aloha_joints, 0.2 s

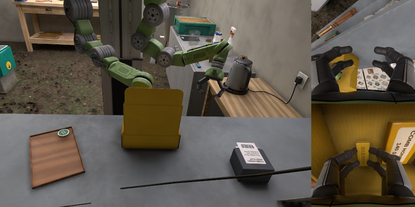R joints -37 18 55 21 28 -105 -18, 537 124 26, 15 -1 -99, 3 100 0, 24, tips 19 -20 146, 18 20 146, -18 17 145, -18 -17 145. L joints 66 -28 80 64 98 -154 -106, 341 470 127, 43 -25 -87, 50 86 0, 46, tips 18 31 130, 18 -31 131, -18 -31 131, -18 31 131. Torso joints 722. Base. Camera 1275 99 674, -84 9 -54, 7 100 6
[1.145, -0.488, 1.398, 1.113, 1.712, -2.680, -1.856, 0.36, 0.018, 0.031, 0.130, 0.018, -0.031, 0.131, -0.018, -0.031, 0.131, -0.018, 0.031, 0.131, -0.654, 0.308, 0.956, 0.370, 0.485, -1.839, -0.310, 0.19, 0.019, -0.020, 0.146, 0.018, 0.020, 0.146, -0.018, 0.017, 0.145, -0.018, -0.017, 0.145, 0.722, 0.000, 0.000, 0.000]

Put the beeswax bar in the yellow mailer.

[1.144, -0.487, 1.398, 1.112, 1.712, -2.680, -1.855, 0.36, 0.018, 0.031, 0.130, 0.018, -0.031, 0.131, -0.018, -0.032, 0.131, -0.018, 0.031, 0.131, -0.650, 0.320, 0.944, 0.360, 0.492, -1.839, -0.316, 0.07, 0.019, -0.015, 0.145, 0.018, 0.013, 0.144, -0.018, 0.013, 0.145, -0.018, -0.012, 0.144, 0.722, 0.000, 0.000, 0.000]
